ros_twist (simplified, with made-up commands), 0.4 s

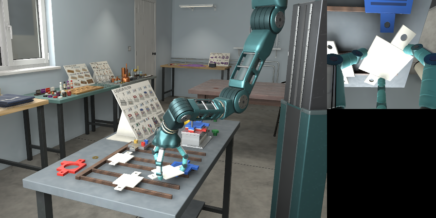R 489 176 860, 0 1 -100, -54 84 1, 83, tips 0 -40 152, 48 28 152, -47 27 152. Base. Camera 615 1201 1316, -11 -97 -22, -99 11 1

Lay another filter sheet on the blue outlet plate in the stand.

twist: {linear: {x: -0.004, y: -0.142, z: 0.055}, angular: {x: 0.31, y: -0.41, z: -1.54}}
gripper: {position: 0.068}
thumb: {thumb_x: 0.000, thumb_y: 0.000, thumb_z: 0.000}
index: {index_x: 0.000, index_y: 0.000, index_z: 0.000}
middle: {middle_x: 0.000, middle_y: 0.000, middle_z: 0.000}
cmd_vel: {linear: {x: 0.000, y: 0.000}, angular: {z: 0.000}}
